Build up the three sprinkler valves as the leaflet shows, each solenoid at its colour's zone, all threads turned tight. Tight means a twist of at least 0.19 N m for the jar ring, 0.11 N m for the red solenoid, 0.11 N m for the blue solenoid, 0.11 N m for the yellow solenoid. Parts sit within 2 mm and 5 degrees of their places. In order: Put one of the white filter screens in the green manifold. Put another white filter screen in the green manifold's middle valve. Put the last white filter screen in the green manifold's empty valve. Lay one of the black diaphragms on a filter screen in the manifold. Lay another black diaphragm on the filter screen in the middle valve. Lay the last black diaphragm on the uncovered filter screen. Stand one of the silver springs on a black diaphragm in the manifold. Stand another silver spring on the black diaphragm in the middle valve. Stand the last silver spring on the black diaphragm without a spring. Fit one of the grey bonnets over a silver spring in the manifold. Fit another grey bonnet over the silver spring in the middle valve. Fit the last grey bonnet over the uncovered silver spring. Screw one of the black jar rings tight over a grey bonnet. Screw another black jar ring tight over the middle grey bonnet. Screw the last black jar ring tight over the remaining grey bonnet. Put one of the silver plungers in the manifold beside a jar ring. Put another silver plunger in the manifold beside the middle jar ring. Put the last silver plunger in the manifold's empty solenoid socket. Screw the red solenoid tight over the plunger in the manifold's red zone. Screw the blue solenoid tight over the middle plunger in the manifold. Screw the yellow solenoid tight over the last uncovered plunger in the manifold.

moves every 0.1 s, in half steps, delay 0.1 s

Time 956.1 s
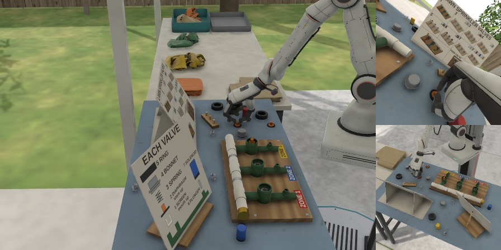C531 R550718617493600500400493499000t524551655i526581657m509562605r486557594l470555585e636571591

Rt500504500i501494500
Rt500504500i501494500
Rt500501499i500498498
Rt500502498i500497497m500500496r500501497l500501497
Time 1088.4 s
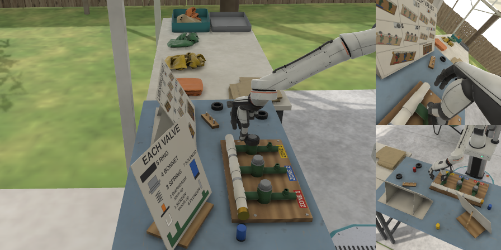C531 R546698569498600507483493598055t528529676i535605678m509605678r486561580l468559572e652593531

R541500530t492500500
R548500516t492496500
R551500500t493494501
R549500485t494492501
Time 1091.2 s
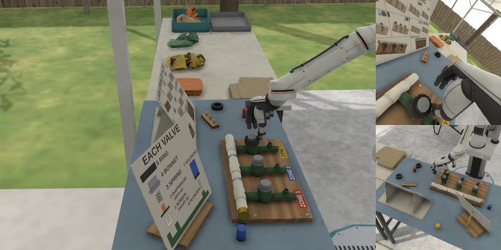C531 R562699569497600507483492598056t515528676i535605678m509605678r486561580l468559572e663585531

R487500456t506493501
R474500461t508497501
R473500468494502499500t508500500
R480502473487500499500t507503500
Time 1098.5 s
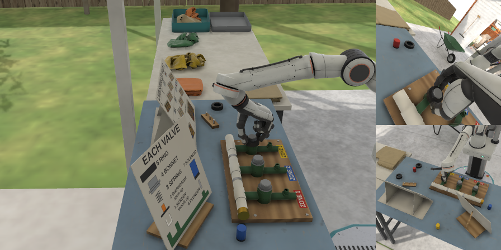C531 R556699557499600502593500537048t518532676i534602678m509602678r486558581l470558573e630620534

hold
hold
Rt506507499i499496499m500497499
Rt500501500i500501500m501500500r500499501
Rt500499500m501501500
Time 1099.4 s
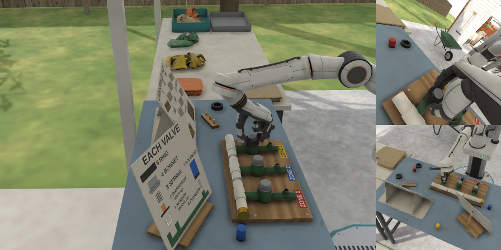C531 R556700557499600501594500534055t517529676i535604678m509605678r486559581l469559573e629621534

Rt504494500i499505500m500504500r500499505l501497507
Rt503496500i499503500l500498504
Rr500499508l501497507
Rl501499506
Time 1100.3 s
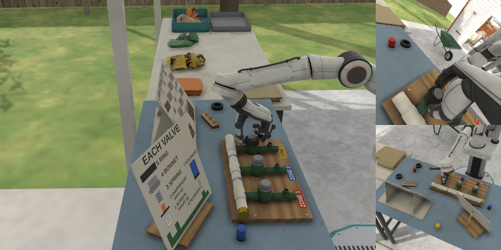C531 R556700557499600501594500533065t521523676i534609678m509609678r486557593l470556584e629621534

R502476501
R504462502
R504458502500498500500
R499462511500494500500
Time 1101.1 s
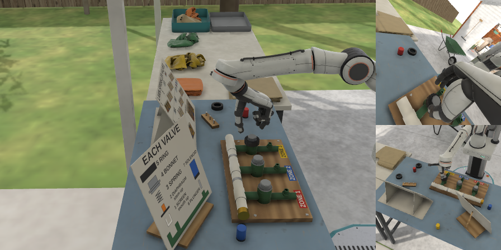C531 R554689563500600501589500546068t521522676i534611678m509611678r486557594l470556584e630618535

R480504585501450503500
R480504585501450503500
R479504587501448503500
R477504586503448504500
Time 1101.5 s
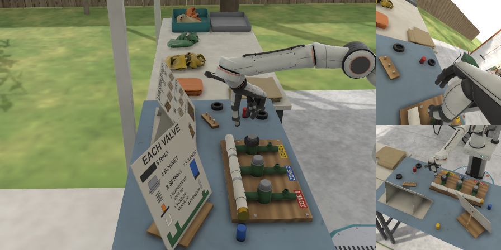C531 R550690582500600500566500575068t521522676i534611678m509611678r486557594l470556584e633615539

R477504586503448504500
R478502585503450504500
R480502585503450504500
R480504585500448504500
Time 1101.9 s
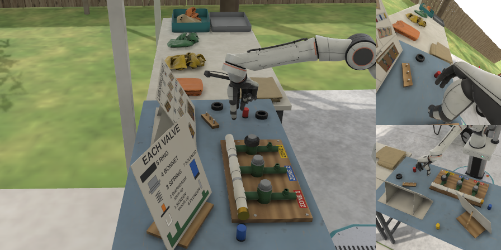C531 R545691600501600501532499595068t521522676i534611678m509611678r486557594l470556584e637610544

R479504587500448504500
R479502587502450505500
R478504585502450505500
R478502585502450505500
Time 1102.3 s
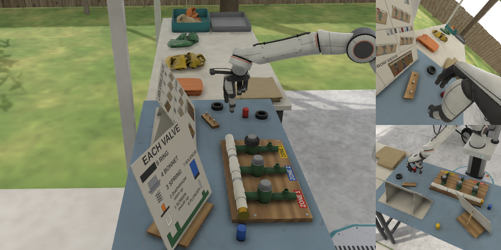C531 R540693619501600500494500600068t521522676i534611678m509611678r486557594l470556584e642607552

R479504587502450505500
R479504587500450504500
R479506583500450504500
R480506581501454507500
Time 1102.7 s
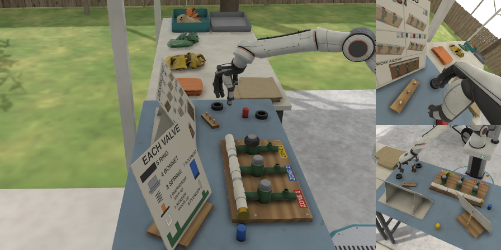C531 R535694638502600500457501590068t521522676i534611678m509611678r486557594l470556584e644609562

R483508574501458507500
R485512564502464505500
R488520554500470504500
R488530543500476504500
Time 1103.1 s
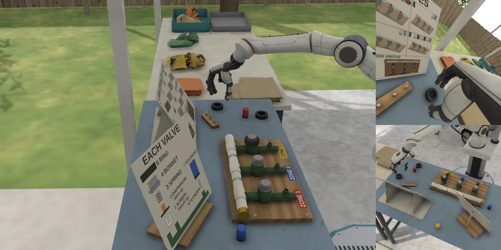C531 R532697653501600501431500573068t521522676i534611678m509611678r486557594l470556584e643619573

R492538532500484504500
R494538517500490504500
R497530505
R500518500
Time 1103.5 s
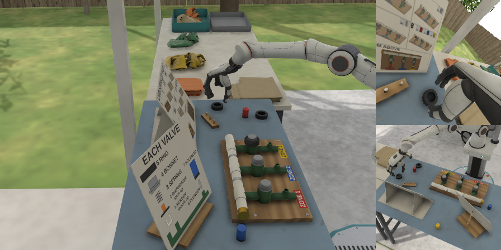C531 R530706659500600501423500564068t521522676i534611678m509611678r486557594l470556584e641630579

hold
hold
hold
hold
hold
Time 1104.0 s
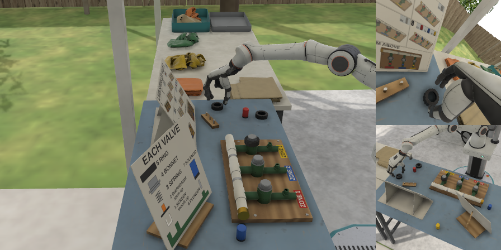C531 R530707659499600501424499565068t521522676i534611678m509611678r486557594l470556584e641630580

hold
R502496496
hold
hold
R502498496
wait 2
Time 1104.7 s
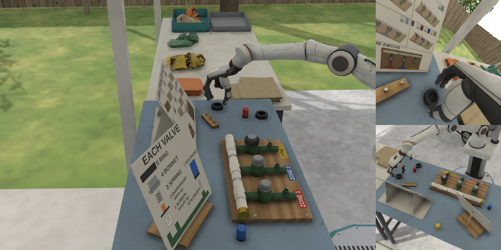C531 R530707659499600501424499565068t521522676i534611678m509611678r486557594l470556584e641630579

R503508499
R503518499
R503526499
R501522498
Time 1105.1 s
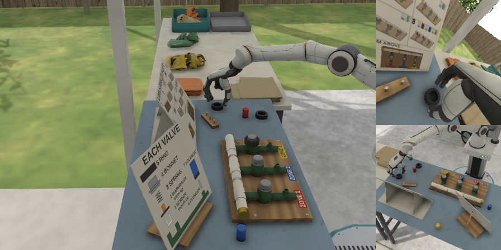C531 R530710658499600501424499565068t521522676i534611678m509611678r486557594l470556584e641631580

R502518496
R502512496
hold
hold
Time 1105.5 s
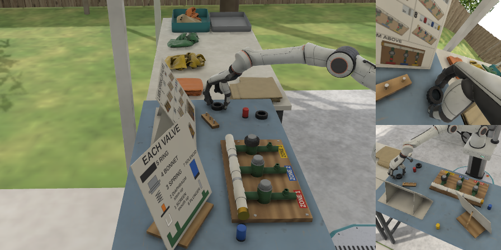C531 R530714658499600501424499565068t521522676i534611678m509611678r486557594l470556584e641632580

hold
Rt500503500i500498500m500497500
Rt500505500i500495500m500495500
Rm500495500
Rt500504500i500495500m500495500
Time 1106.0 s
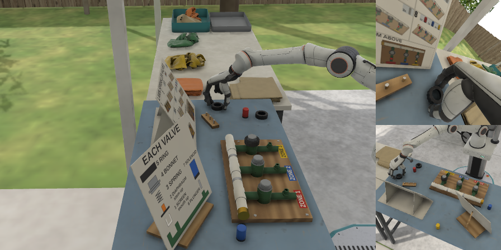C531 R530714658499600501424499565063t521525676i534609678m509609678r486557594l470556584e641632580

Rt500503500i500495500m500495500
Rt500503500m500495500
Rt500498500i500495500m500499500
Rt500502500i500499500m500499499
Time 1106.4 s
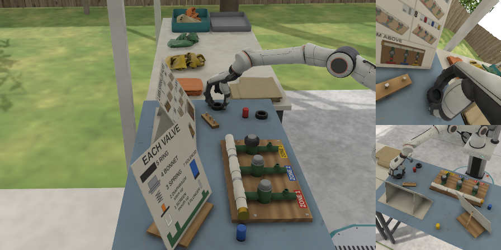C531 R530714658499600501424499565055t521528676i534604678m509603678r486557594l470556584e641632580

Rt501508499i500498500m500497499r499500497l500500498
Rt501514498i499497499m500494498r499500496l501500496
Rr500500496l501501496
Rt501512498i499494499m500493498r500500496l501501496
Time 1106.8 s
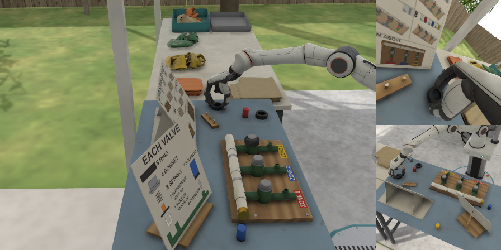C531 R530714658499600501424499565053t521529676i534603678m509602678r486557591l470556582e641632580

Rr500501496l501501496
Rr500501496
Rr500501496l500501497
R503494499r500501496l500501497
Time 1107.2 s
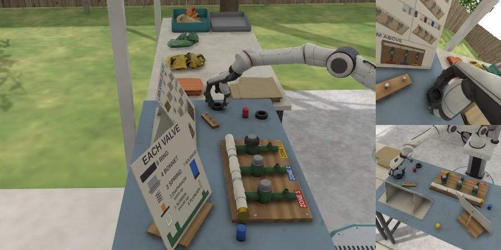C531 R530714658499600501424499565052t522529676i533603678m509602678r486558586l470557578e641632580

R503480499
R502462496500498500500r500501496l500501497
R504442486500494500500
R507430470500490500500
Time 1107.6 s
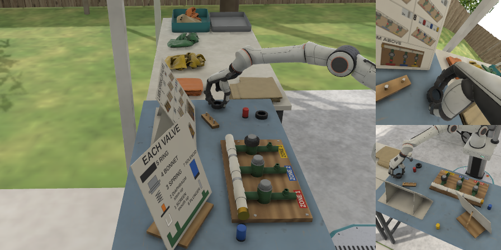C531 R530711658499600501423499564052t522529676i533603678m509602678r486558582l470558574e641631580

R512428446500482500500t500512499i500494499r499502499l500501499
R516438424500474500500
R520454410498468499500
R523468400498464499500
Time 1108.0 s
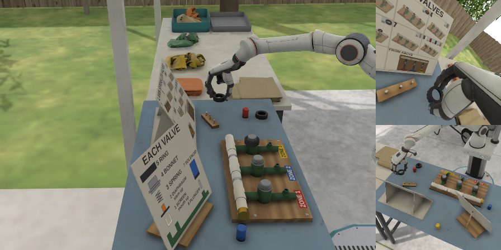C531 R532697648499600501416498554052t522529677i534603678m509602678r486560580l469560572e646616574

R523476394498462499500
R523480394498464499500
R523482394496464498500
R522484393496462498500
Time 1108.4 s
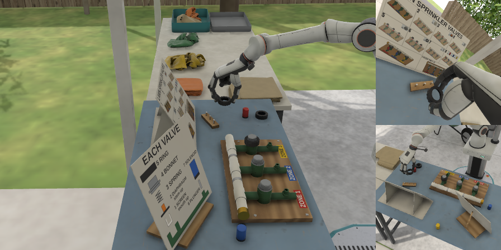C531 R536691626498600502404498529052t522529677i534603678m509602678r486560580l469560572e654601565

R522486393496460498500
R522488391496462498500
R522490391496462498500
R524490392496462498500
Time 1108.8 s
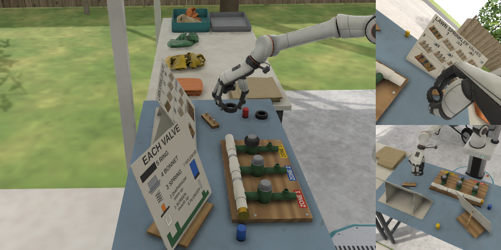C531 R540689603499600502400498502052t522529677i534603678m509602678r486560580l469560572e660593558

R523490394496462498500
R522488393496460498500
R522490393497462496500
R522490393496462498500
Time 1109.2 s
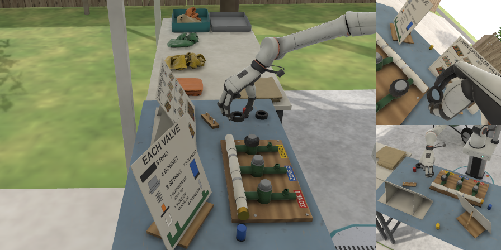C531 R545687580499600502404499473052t522529677i534603678m509602678r486560580l469560572e664588551

R523488394496462498500
R523488396496462498500
R522490391496462498500
R524490392497462496500
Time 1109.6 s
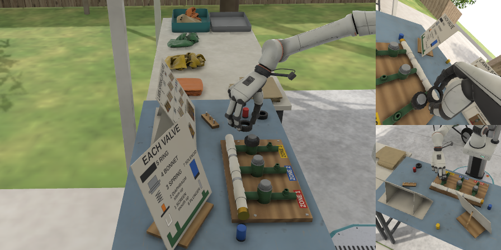C531 R549684557499600501415500447052t521529677i534603678m509602678r486560580l469560572e666585545

R523490396499462497500
R520494401498464499500
R518500411496468498500
R517508426496472498500
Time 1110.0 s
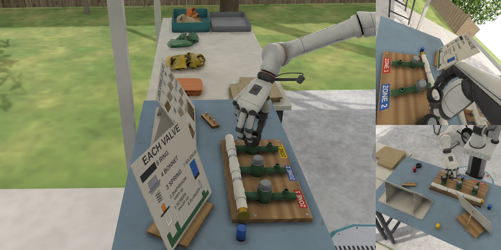C531 R554683535499600502433501426052t522529677i534603678m509602678r486560580l469560572e667583539

R512520446496480498500
R509530462498488499500
R507532481498494499500
R505526494
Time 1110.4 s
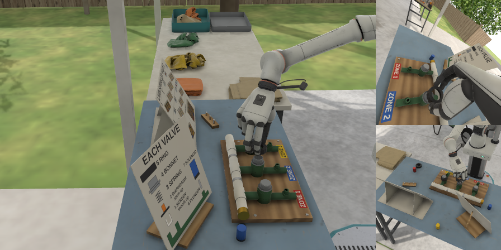C531 R556687522500600501445501416052t522529677i534603678m509602678r486560580l469560572e665584537

R502512501
hold
hold
hold
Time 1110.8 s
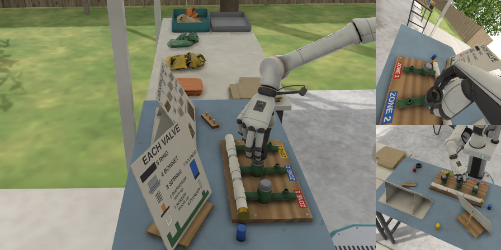C531 R556691521500600500446500416052t522529677i534603678m509602678r486560580l469560572e663585537

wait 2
R503498504
hold
R501500503
hold
R502498501
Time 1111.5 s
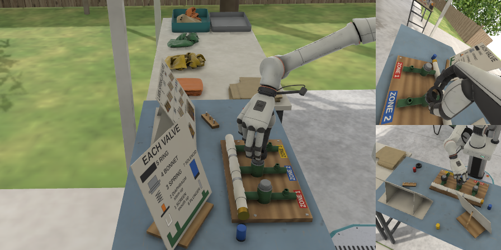C531 R556691522500600500446500416052t522529677i534603678m509602678r486560580l469560572e663585537

R502498501
R502504501
R500512500500498500500t499512497m500494499r500501499
R501516498
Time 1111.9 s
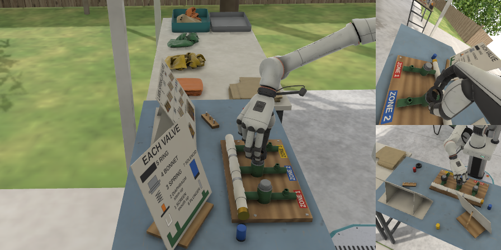C531 R556692522500600500446500416052t521529677i534603678m509602678r486560580l469560572e663585537

R503514499
R502510501
R502508501
R502508501
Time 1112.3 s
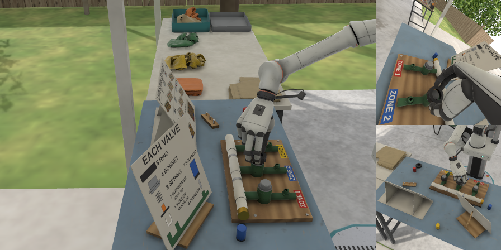C531 R556695522500600500446500416052t520529676i534603678m509602678r486561579l469560572e661586537

R504510502
R504510502t501512499i499494499
R504510502
hold
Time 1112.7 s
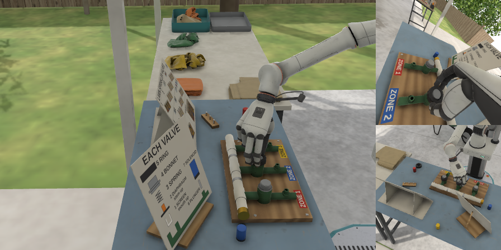C531 R556697522500600500446500416052t520530676i534603678m509602678r486561579l469560572e661587538

Rt502512498i499493499m500493499
hold
hold
R502500501499516502500
R503500499500534500500
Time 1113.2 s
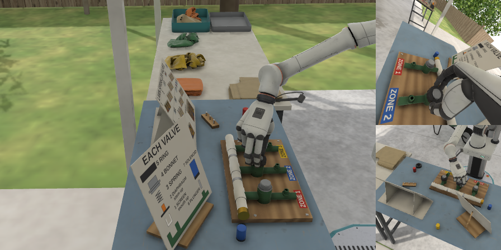C531 R556698522500600500445500416051t521530677i534603678m509602679r486561579l469560572e660587538

R504500500500554500500
R504500500500568500500
R504500500501566503500
R504500500502556501500
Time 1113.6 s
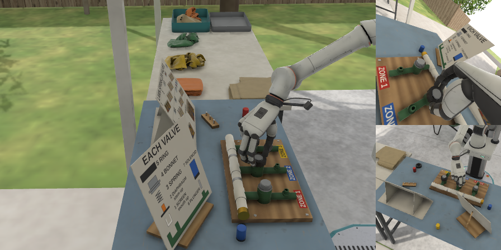C531 R556698522500600499416500446051t521530676i534603678m509602679r486561579l469560572e668582535

R503500499502548501500
R503500499502540501500
R504500500502534501500
R503500499502530501500
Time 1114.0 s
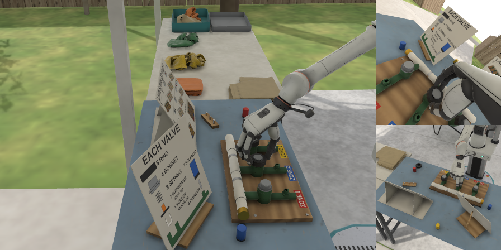C531 R556698522500600499403500478051t521530676i534603678m509602679r486561579l469560572e675579531

R503500499502528501500
R503500499502524501500
R503500499502524501500
R503500499502526501500
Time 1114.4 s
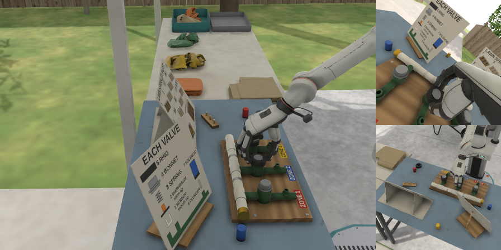C531 R556697522499600499400499498051t521530676i534603678m509602679r486561579l469560572e677579529

R503500499500528500500
R503500499500528500500
R503500499503534499500
R503500499503540499500t503512498
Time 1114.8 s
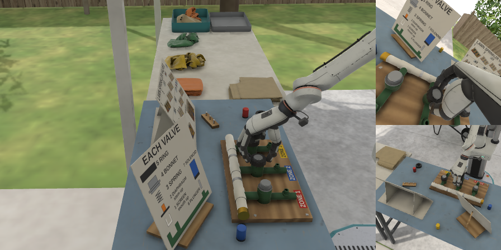C531 R556697521499600499402499519051t521530676i534603678m509602679r486561579l469560572e677578528

R503500499502540501500
R503500499502536501500
R501500498500524500500
R501500498500512500500
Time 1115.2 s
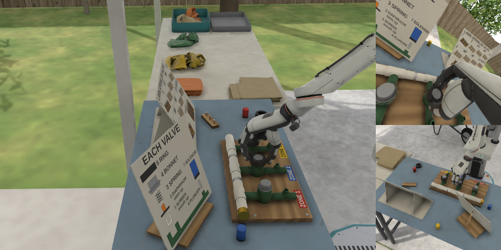C531 R556697521499600500411499545051t521530676i534603678m509602679r486561579l469560572e676579525

hold
hold
R489496495504498506500t502509498i499495499m500495498
R476494489506500510500t501503500i500499500m500499500
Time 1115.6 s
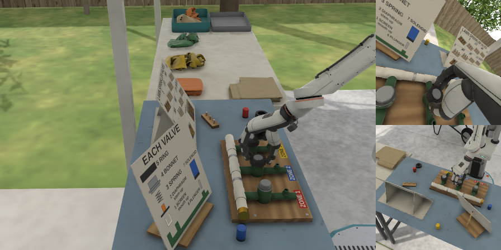C531 R556697521498600500412498548051t521529676i534602678m509601679r486561579l469560572e675579524

R464494483505500509500t501501500i500502500m500502500
R455498483t502503500i501505501m500504501
R452500495t500504499i500505500m500504500
R453500506t499505499m500503500
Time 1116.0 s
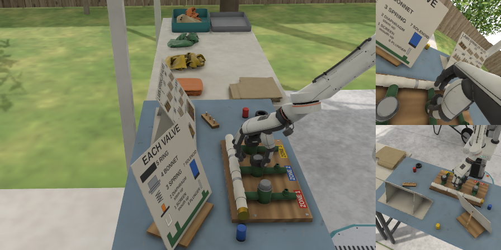C531 R548697518494600502412494547060t523521677i534603678m509603679r486561579l469560572e671581522

R458500522t497506499m500502500
R466500535
R479498545t494505500
R493500552t491503500
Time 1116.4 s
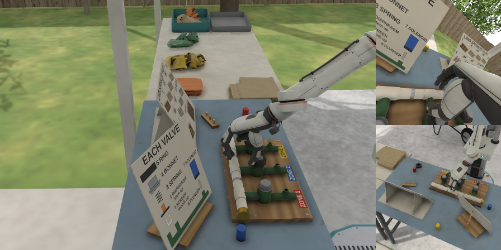C531 R539697522494600502412494548058t527527676i534606678m509605679r486561579l469560572e664584523

R510500553t489500500
R524500547t490496500
R536500537t493493500
R544500525t496491500
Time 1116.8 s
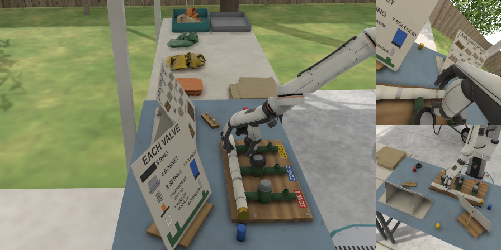C531 R541697532494600502412493548050t519534676i534606678m509605679r486561579l469560572e665584526

R547498509t498489501r501500500l499500500
R547498494t501491501
R541500479t503492501
R534500470t505495501r499500500l501500500
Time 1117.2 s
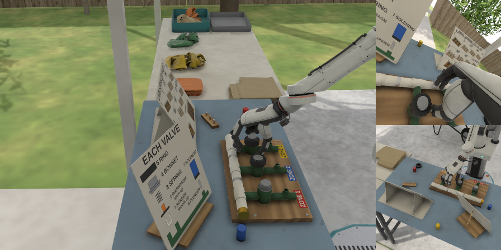C531 R551697533493600503412493547059t515525676i534606678m509605679r487561579l468560572e673580527

R521500459t506497500
R511500454t506500500
R494498455t506502500
R482498458t506504500
